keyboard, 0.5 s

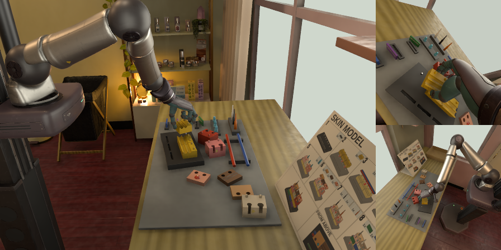R -41 510 1070, 0 100 0, 91 0 41, 47, tips 15 15 124, 24 78 125, 7 78 125, -10 42 56, -22 42 51. Base. Camera 615, -2 43 90, 100 4 0

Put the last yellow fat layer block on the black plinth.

> a2 f31 w18 e8 x15
